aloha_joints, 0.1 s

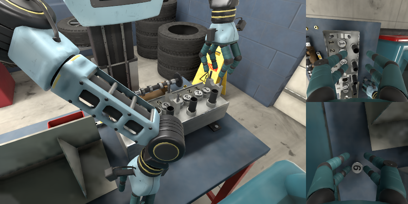R joints 80 9 -125 59 -91 74 65, 507 -171 46, -6 -39 -92, -99 17 0, 31, tips 19 -24 131, 19 23 131, -19 23 131, -19 -23 131. L joints 106 64 -115 139 -106 76 78, 369 196 238, 21 1 -98, 98 2 21, 42, tips 19 29 131, 19 -29 131, -19 -30 131, -19 29 131. Torso joints 803. Base. Camera 678 -199 509, -66 35 -66, 47 88 0
[1.849, 1.118, -2.002, 2.432, -1.845, 1.319, 1.365, 0.37, 0.019, 0.029, 0.131, 0.019, -0.029, 0.131, -0.019, -0.030, 0.131, -0.019, 0.029, 0.131, 1.392, 0.160, -2.186, 1.031, -1.593, 1.284, 1.131, 0.28, 0.019, -0.024, 0.131, 0.019, 0.023, 0.131, -0.019, 0.023, 0.131, -0.019, -0.023, 0.131, 0.803, 0.000, 0.000, 0.000]

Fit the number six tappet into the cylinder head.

[1.849, 1.118, -2.002, 2.433, -1.845, 1.319, 1.365, 0.38, 0.019, 0.029, 0.131, 0.019, -0.029, 0.131, -0.019, -0.030, 0.131, -0.019, 0.029, 0.131, 1.368, 0.146, -2.189, 0.998, -1.599, 1.270, 1.123, 0.30, 0.019, -0.025, 0.131, 0.019, 0.025, 0.131, -0.019, 0.025, 0.131, -0.019, -0.025, 0.131, 0.803, 0.000, 0.000, 0.000]
